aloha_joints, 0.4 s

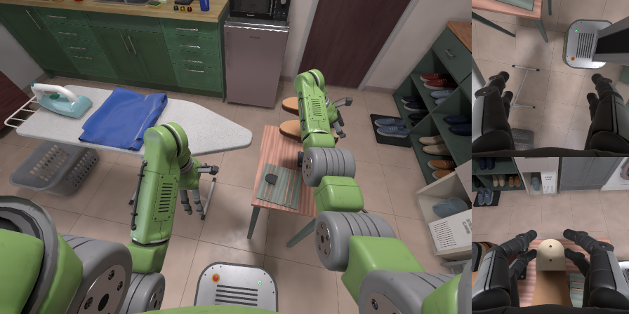R joints -2 42 27 30 3 -128 -135, 656 -342 235, -6 -66 -74, -99 10 -1, 41, tips 18 -29 146, 18 29 146, -18 30 147, -18 -30 147. L joints -3 -59 96 81 120 158 120, 362 151 226, 3 -13 -99, -100 -2 -3, 126, tips 18 74 147, 18 -74 147, -18 -74 147, -18 74 147. Torso joints 734. Base. Camera 105 7 809, 56 5 -83, 9 -100 0
[-0.051, -1.027, 1.679, 1.419, 2.093, 2.750, 2.086, 1.00, 0.018, 0.074, 0.147, 0.018, -0.074, 0.147, -0.018, -0.074, 0.147, -0.018, 0.074, 0.147, -0.037, 0.736, 0.477, 0.521, 0.050, -2.225, -2.348, 0.33, 0.018, -0.029, 0.146, 0.018, 0.029, 0.146, -0.018, 0.030, 0.147, -0.018, -0.030, 0.147, 0.734, 0.000, 0.000, 0.000]

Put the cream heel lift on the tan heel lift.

[-0.052, -1.027, 1.679, 1.419, 2.092, 2.750, 2.087, 1.00, 0.018, 0.074, 0.147, 0.018, -0.074, 0.147, -0.018, -0.074, 0.147, -0.018, 0.074, 0.147, -0.035, 0.734, 0.467, 0.520, 0.040, -2.209, -2.351, 0.33, 0.018, -0.029, 0.146, 0.018, 0.029, 0.146, -0.018, 0.002, 0.138, -0.018, -0.003, 0.138, 0.734, 0.000, 0.000, 0.000]
